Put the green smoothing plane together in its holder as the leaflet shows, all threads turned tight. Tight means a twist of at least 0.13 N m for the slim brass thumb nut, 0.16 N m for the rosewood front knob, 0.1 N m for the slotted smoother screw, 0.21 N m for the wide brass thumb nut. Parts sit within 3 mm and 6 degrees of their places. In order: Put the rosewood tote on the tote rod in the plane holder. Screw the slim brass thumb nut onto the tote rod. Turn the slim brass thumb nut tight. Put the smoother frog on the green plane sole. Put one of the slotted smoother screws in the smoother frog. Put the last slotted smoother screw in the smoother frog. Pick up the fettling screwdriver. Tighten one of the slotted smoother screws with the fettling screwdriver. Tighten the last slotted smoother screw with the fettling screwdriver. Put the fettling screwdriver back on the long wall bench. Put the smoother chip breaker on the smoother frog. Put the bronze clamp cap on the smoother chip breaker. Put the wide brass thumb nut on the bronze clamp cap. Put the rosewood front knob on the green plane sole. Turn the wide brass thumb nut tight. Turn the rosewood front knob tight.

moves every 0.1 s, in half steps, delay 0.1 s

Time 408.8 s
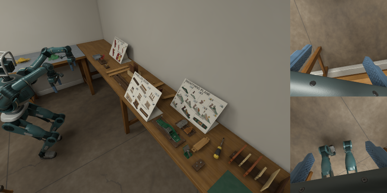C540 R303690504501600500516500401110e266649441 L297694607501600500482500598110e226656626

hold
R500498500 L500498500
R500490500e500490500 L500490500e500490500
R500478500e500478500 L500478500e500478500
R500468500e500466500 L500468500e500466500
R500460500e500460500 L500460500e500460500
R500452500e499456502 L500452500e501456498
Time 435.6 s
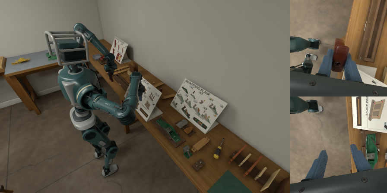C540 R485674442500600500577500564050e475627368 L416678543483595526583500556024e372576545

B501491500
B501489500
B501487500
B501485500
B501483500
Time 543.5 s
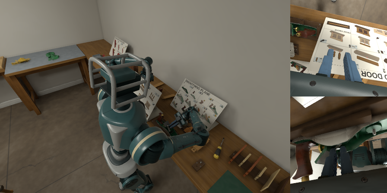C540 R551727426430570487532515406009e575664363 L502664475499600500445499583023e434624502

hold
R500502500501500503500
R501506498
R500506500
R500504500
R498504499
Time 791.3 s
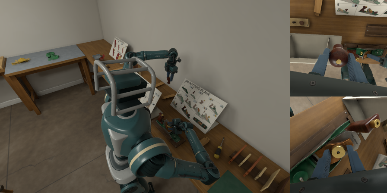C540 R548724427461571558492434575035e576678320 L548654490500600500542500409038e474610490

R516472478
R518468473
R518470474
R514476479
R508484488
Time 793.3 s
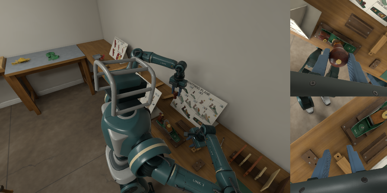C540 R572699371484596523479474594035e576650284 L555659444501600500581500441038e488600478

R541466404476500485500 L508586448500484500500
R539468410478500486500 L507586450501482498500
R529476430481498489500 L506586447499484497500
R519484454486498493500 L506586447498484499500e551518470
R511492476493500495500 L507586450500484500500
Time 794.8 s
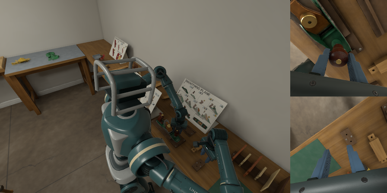C540 R583690344500600500477500597035e568644272 L560722410501600500597499474038e522621457

hold
hold
hold
L499500502
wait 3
L497508503
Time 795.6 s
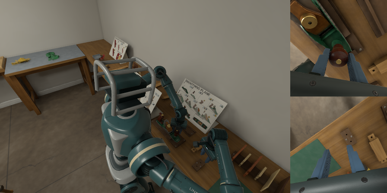C540 R583690344500600500477500597035e568644272 L560722410501600500597499474038e522621457

L494518504
L495518502497500501500
L497512501
L500510500500500500500
L500510500
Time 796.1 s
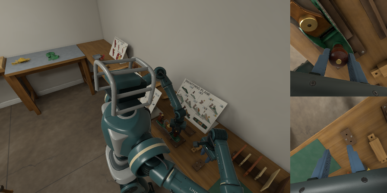C540 R583690344500600500477500597035e568644272 L559725411501600499597499474038e523623457

hold
L500502500
hold
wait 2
L500502500
L500504500
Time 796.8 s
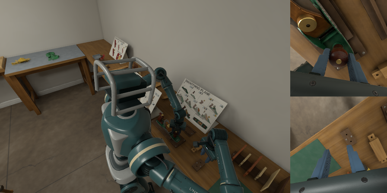C540 R583690344500600500477500597035e568644272 L559726411501600500597499474038e523624457

L499506502
Le501512504
hold
hold
hold
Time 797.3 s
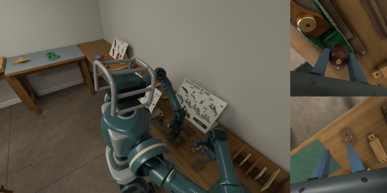C540 R583690344500600500477500597035e568644272 L559727411502600499597498474038e523624458

L501504503501548503500
L502502501501596503500
L502502501502612501500
L502502501502614501500
L502502501502616501500
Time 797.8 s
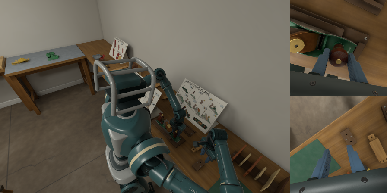C540 R583690344500600500477500597035e568644272 L559727411501600499560498420038e522627460

L502502501502616501500e501512504
L502502501502614501500
L502502501502614501500
L502502501503614499500
L502502501501614498500e499504502
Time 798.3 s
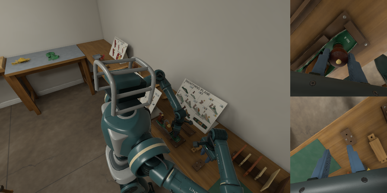C540 R583690344500600500477500597035e568643272 L559727410500600499457499410038e522631462

L502502501501614498500
L502502501501614498500
L502502501501614498500
L502502501501614498500
L502502501501614498500e499502502
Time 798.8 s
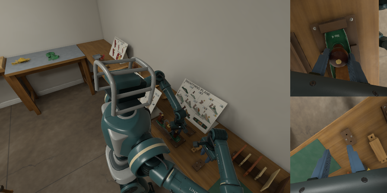C540 R583690344500600500477500597035e568644272 L559727410499600500400499495038e522634463

L502502501501614498500
L502502501499616497500
L502502501499616497500
L502502501499614497500
L502502501499614497500e496498505
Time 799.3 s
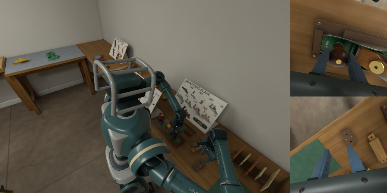C540 R583690344500600500477500597035e568644272 L558727411500600501449499586038e521635464

L502502501498614499500
L502502501498614499500
L502502501498614499500
L502502501498606499500
L502502501498566499500e499502502
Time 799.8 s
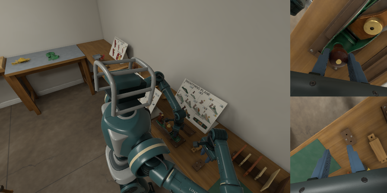C540 R583690344500600500477500597035e568644272 L558727411501600501551499586038e521636465

L502502501498524499500
hold
hold
L502502501497498501510
L502502501497498501508
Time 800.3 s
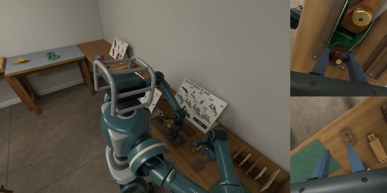C540 R583690344500600500477500597035e568643272 L558727411501600501567499574038e521636465

hold
L500502500
hold
hold
L500500500500492500500
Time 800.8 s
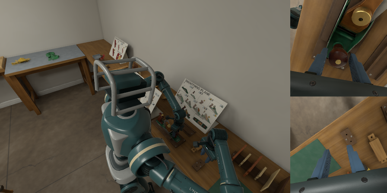C540 R583690344500600500477500597035e568643271 L559727411501600500567499574046e521636465

L498500499500454500500
L499500497499412502500
L501500498499392502500e501492496
L501500498500388500500
L501500498500388500500
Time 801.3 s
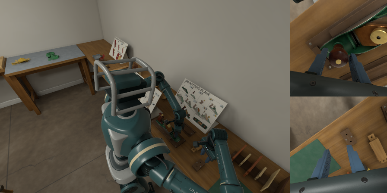C540 R583690344500600500477500597035e568644272 L559727411500600500507499600046e521636464

L499500497500388500500
L501500498500388500500
L500500500500390500500e505494491
L500500500499390502500
R500500500 L502500501500388500500
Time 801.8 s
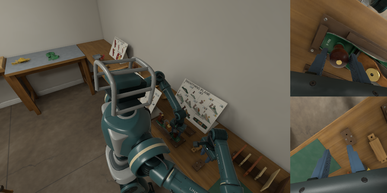C540 R583690344500600500477500597035e568644272 L559727410500600500417499556046e522635463

L502500501502388501500
L502500501502388501500e503488492
L500500500500388500500
L500500500500388500500
L500500500500388500500
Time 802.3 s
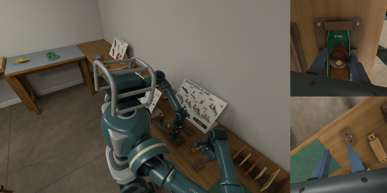C540 R583690344500600500477500597035e568644272 L559727410499600500411499454046e522633462

L502500501500390500500
L500500500502390501500e504484489
L500500500502388501500
L500500500503388499500
L499500502500388500500
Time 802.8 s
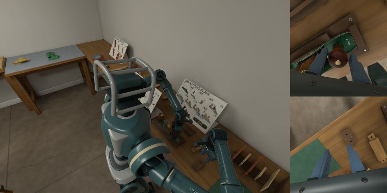C540 R583690344500600500477500597035e568643272 L559727410499600499496499400046e522630461

L499500502500388500500
L499500502502388501500
L498500499502390501500e504480484
L498500499500390500500
L498500499500388500500
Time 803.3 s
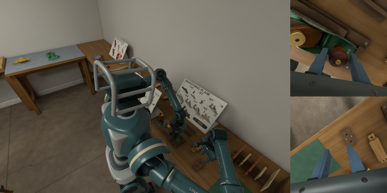C540 R583690344500600500477500597035e568644272 L559727411500600500585500447046e523626458

L499500502500396500500
L500500500500436500500
L500500500502476501500
hold
hold
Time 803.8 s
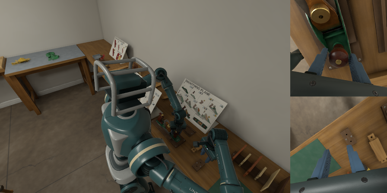C540 R583690344500600500477500597035e568644272 L559727411500600500600500506046e523623456

L500500500500502500492
hold
L500500500500500500492
L500500500
L500500500500508500500
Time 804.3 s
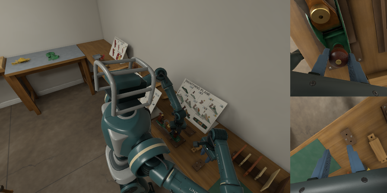C540 R583690344500600500477500597035e568644272 L559727411500600500600500505039e523623456

L500500500500548500492
L500500500500588500500
L500500500498608499500
L500500500500612500500
L500500500500612500500e500512506
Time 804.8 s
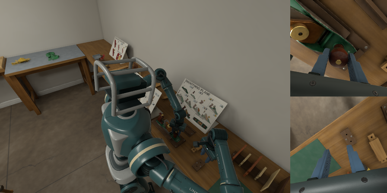C540 R583690344500600500477500597035e568644272 L559727411500600500582500442039e523626458

L500500500500610500500
L500500500500610500500
L500500500500612500500
L500500500500612500500
L500500500500612500500e498506506
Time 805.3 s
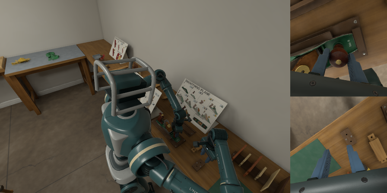C540 R583690344500600500477500597035e568644272 L559727411500600500491500400039e522630461

L500500500500612500500
L499500502500612500500
L499500502500610500500
L499500502500612500500
L499500502500612500500e499504502
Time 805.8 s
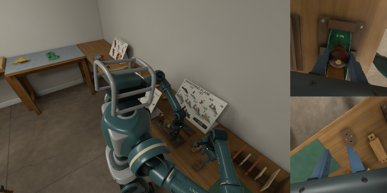C540 R583690344500600500477500597035e568643272 L559727411500600500409500459039e522632463

L499500502500612500500
L501500503500612500500
L501500503500610500500
L501500503500610500500
L502500501500612500500e500500500
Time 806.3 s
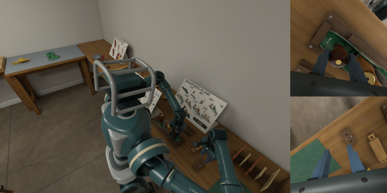C540 R583690344500600500477500597035e568644272 L559727411500600500419500559039e521634464

L502500501500612500500
L502500501500612500500
L502500501500612500500
L502500501500612500500
L502500501500610500500e500500500
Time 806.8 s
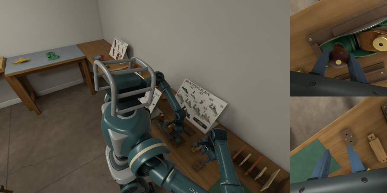C540 R583690344500600500477500597035e568644272 L559727411500600500512500599039e521636464

L502500501500604500500
L502500501500566500500
hold
hold
hold
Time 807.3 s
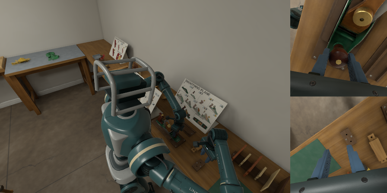C540 R583690344500600500477500597035e568644272 L559727411500600500566500575039e521637465

L502500501500500500510
L502500501500500500507
hold
hold
L498500499500474500500
L498500499500430500500
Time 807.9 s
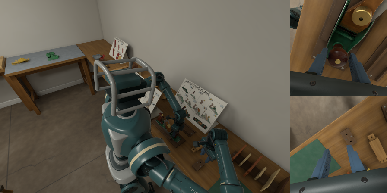C540 R583690344500600500477500597035e568644272 L559727411500600500566500575046e521637465

L500500500500400500500e501494498
L500500500500390500500
L501500498500388500500
L501500498500388500500e501492496
L500500500500388500500
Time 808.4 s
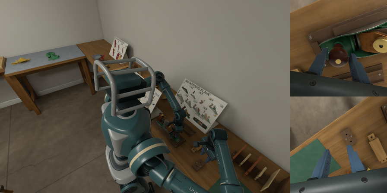C540 R583690344500600500477500597035e568644272 L559727411500600500485500599046e521636464

L500500500500388500500
L500500500500388500500
L500500500500388500500e501490496
L500500500500388500500
L500498500500390500500
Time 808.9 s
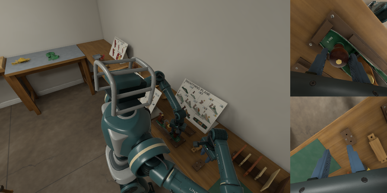C540 R583690344500600500477500597035e568644272 L559727411500600500406500535046e522634463

L500500500500390500500
L500500500500388500500e502490494
L500500500500388500500
L500500500500388500500
L500500500500388500500
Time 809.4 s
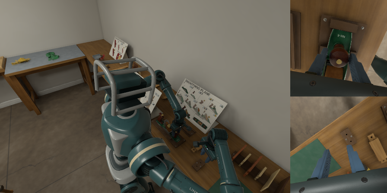C540 R583690344500600500477500597035e568643272 L559727411500600500423500436046e522632462

L500500500500388500500e504486489
L498500499500390500500
L498500499500390500500
L500500500500388500500
L500500500500388500500
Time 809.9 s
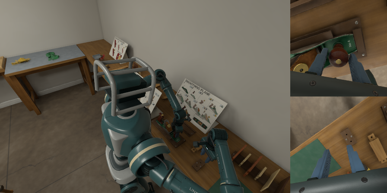C540 R583690344500600500477500597035e568643272 L559727411501600500517500402046e522629460

L500500500500388500500
L500500500499388502500e502482488
L500500500499388502500
L500500500500388500500
L500500500502414501500
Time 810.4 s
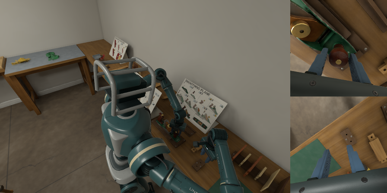C540 R583690344500600500477500597035e568644272 L559727411500600499595499467046e523625458

L500500500500460500500
L499500502500490500500
hold
L500500500
L500500500500500500492
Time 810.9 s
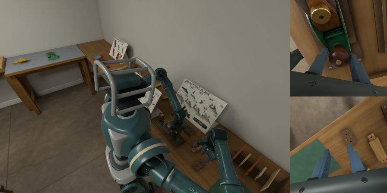C540 R583690344500600500477500597035e568644272 L559727411501600500600499506046e523624456

hold
L500500500500500500492
hold
L500500500500500500492
hold
L500500500500526500500
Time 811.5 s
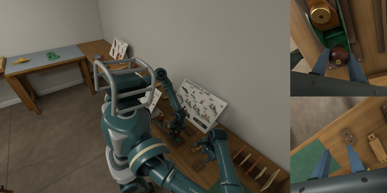C540 R583690344500600500477500597035e568644272 L559727411501600500600499506038e523624456

L500500500500570500500
L500500500500602500500
L500500500500610500500
L500500500500612500500
L500500500500612500500
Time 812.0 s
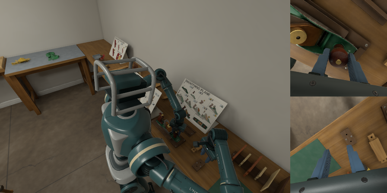C540 R583690344500600500477500597035e568644272 L559727411500600500576500435038e523627459

L500500500500612500500e498506506
L500500500500612500500
L500500500500612500500
L500500500500612500500
L500500500500612500500
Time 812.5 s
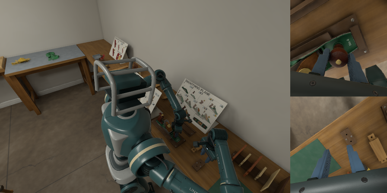C540 R583690344500600500477500597035e568644272 L559727411500600500481500402038e522630461

L499500502500610500500e498506506
L499500502500610500500
L499500502500612500500
L499500502500612500500
L499500502500612500500e499506502
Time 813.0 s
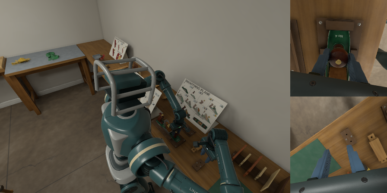C540 R583690344500600500477500597035e568643272 L559728411500600500405500468038e522633463

L501500503500612500500
L501500503500612500500
L501500503500612500500
L501500503500612500500e500500500
L502500501500612500500
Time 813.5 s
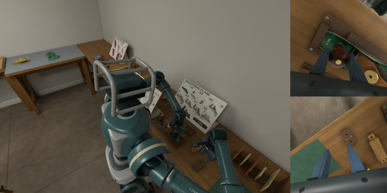C540 R583690344500600500477500597035e568644272 L559728411500600500426500567038e521635464

L502500501500612500500
L502500501500610500500
L502500501500610500500
L502500501500612500500e500500500
L502500501500612500500
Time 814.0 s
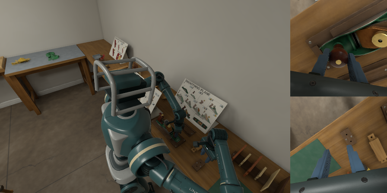C540 R583690344500600500477500597035e568644272 L559728411500600500522500598038e521636465

L502500501500588500500
L502500501500542500500
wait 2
L502500501500500500510
L502500501500500500508
hold
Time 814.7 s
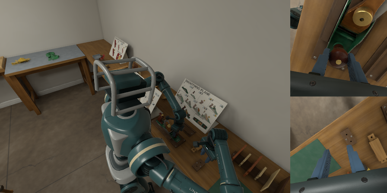C540 R583690344500600500477500597035e568643272 L559728411500600500567500574038e521637465

hold
hold
hold
L498500499500492500500
L498500499500452500500
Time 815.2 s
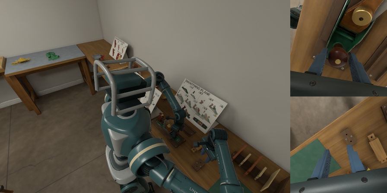C540 R583690344500600500477500597035e568643272 L559728411500600500566500575046e521637465

L500500500500410500500
L500500500500392500500e501492496
L500500500500390500500
L501498498500388500500
L501500498498388499500
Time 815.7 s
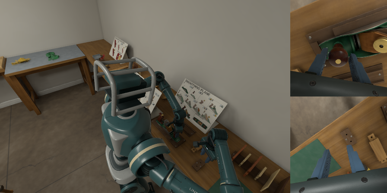C540 R583690344500600500477500597035e568644272 L559728411500600500485500599046e521636464

L500500500498388499500e501494498
L497500501500388500500
L500500500500390500500
L500500500500390500500e502490494
L500500500500388500500
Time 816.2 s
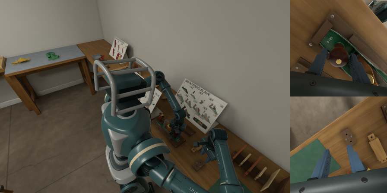C540 R583690344500600500477500597035e568644272 L559728411501600500403500526046e521634463

L500500500500388500500
L500500500500388500500
L500500500500388500500
L500500500500388500500e502490494
L500500500500388500500
